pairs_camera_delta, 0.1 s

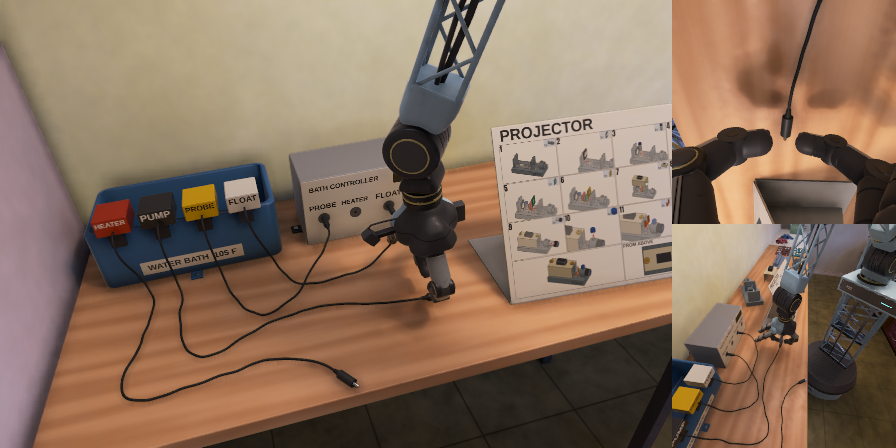R 164 100 837, 18 78 60, -19 -57 80, 22, tips 0 -23 158, 30 125 157, 0 21 160, -30 124 157. Camera 617, -7 -82 -56

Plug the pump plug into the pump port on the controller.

position x=+1 y=+12 z=+13 rotation rx=-0.2 ry=-0.1 rz=+0.0 grip=-1 thumb thumb_x=+0 thumb_y=+0 thumb_z=+0 index index_x=+0 index_y=+0 index_z=+0 middle middle_x=+0 middle_y=+1 middle_z=+0 ring ring_x=+0 ring_y=+0 ring_z=+0
